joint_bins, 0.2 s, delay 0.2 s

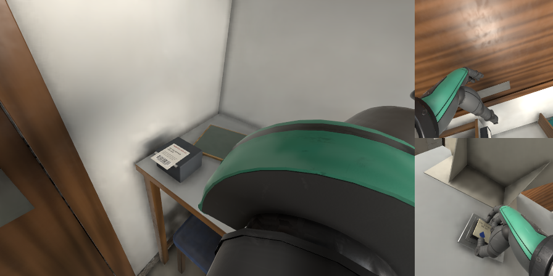R joints 57 134 -128 63 -32 90 4, -224 -629 946, -16 -4 -99, 20 98 -7, 25, tips 17 19 107, 17 75 108, 6 44 65, -10 42 57, -22 41 52. L joints -31 13 30 137 122 -48 27, 346 220 1103, 21 -91 36, -98 -19 8, 96, tips 15 12 123, 21 -106 124, 4 -106 125, -13 -107 122, -28 -104 102. Torso joints 280. Base. Head -60 33. Camera 84 -78 1351, 37 -73 -58, -86 -50 8

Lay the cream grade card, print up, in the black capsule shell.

128 127 128 130 128 126 129 27 128 128 128 128 128 128 128 128 128 128 128 128 128 128 128 128 128 128 128 128 128 128 255 128 128 128 128 128 128 128 128 128 128 128 128 128 128 128 128 128 128 128 128 128
